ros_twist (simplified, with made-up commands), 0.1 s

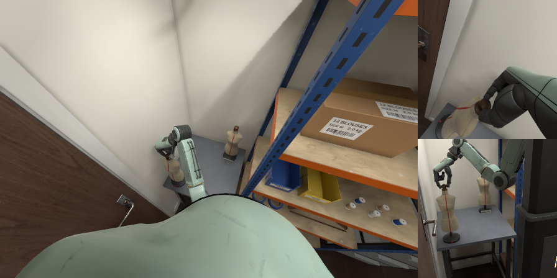R 405 401 384, 0 0 -100, -1 100 0, 13, tips 18 34 150, 23 78 151, 8 53 84, -13 51 75. Base. Head 21 52. Camera 100 28 1085, 57 22 -79, 36 -93 0

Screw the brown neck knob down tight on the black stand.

twist: {linear: {x: 0.000, y: 0.000, z: 0.000}, angular: {x: 0.00, y: 0.00, z: 0.00}}
gripper: {position: 0.013}
thumb: {thumb_x: -0.020, thumb_y: -0.080, thumb_z: 0.010}
index: {index_x: -0.010, index_y: 0.078, index_z: 0.009}
middle: {middle_x: 0.000, middle_y: 0.000, middle_z: 0.000}
ring: {ring_x: 0.000, ring_y: 0.000, ring_z: 0.000}
cmd_vel: {linear: {x: 0.000, y: 0.000}, angular: {z: 0.00}}
head: {pan: 0.00, tilt: 0.00}
